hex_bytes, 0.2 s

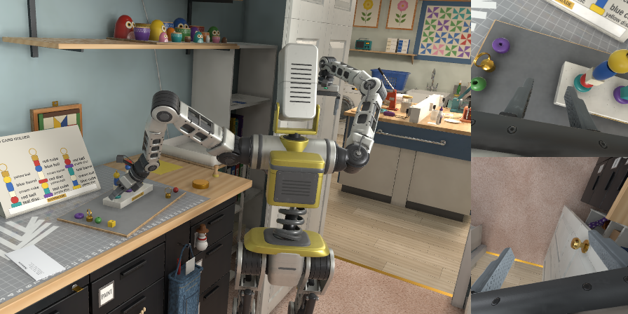R 408 326 1891, 0 100 0, -100 0 1, 110. L -414 640 1538, -64 74 19, 29 0 96, 47. Base. Camera 719, 2 29 96, 100 -7 0

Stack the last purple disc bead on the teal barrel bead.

8008008008008008000008F75D095D8247FE7D1928800800800
